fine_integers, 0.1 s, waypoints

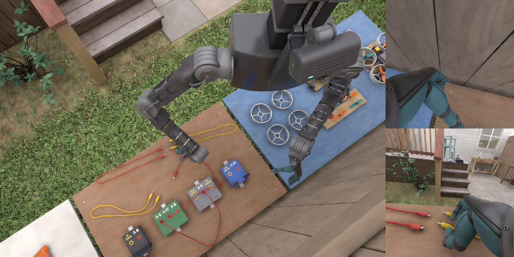R 206 -407 20, 11 -44 -89, -96 -27 1, 10, tips 17 29 106, 17 65 108, 6 43 74, -10 40 66. L 396 106 173, 25 -58 -78, -44 -78 44, 96, tips 15 12 123, 21 -106 124, 4 -106 125, -13 -107 122. Base. Camera 545 -295 1530, -28 -1 -96, 2 100 -2
20643,-40662,2045,22363,-16902,5196,959,1742,2947,10619,1746,6485,10793,649,4327,7420,-974,3991,6622,39589,10635,17348,24897,-4864,5045,9600,1504,1197,12309,2111,-10565,12424,396,-10618,12530,-1256,-10691,12154,0,0,0

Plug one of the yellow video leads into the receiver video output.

20226,-41322,-621,22361,-16902,5194,975,1738,2966,10617,1748,6522,10784,618,4356,7343,-978,4021,6582,39568,10663,17393,24992,-4713,5013,9600,1502,1195,12310,2112,-10562,12425,396,-10616,12531,-1258,-10692,12153,26,-31,9
